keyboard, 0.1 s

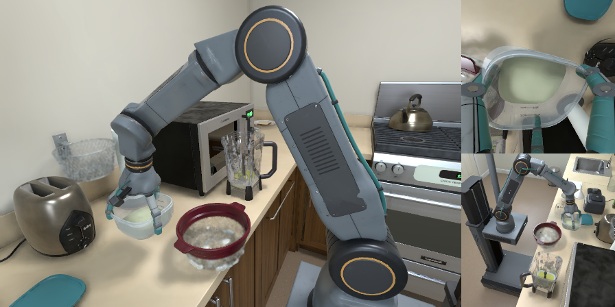R -249 357 531, -19 97 18, -71 -26 65, 133, tips 0 -76 147, 65 37 146, -64 34 147. Camera 511, -1 35 94, 100 4 0

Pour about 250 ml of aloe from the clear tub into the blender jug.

> d1 f19 s7 x15
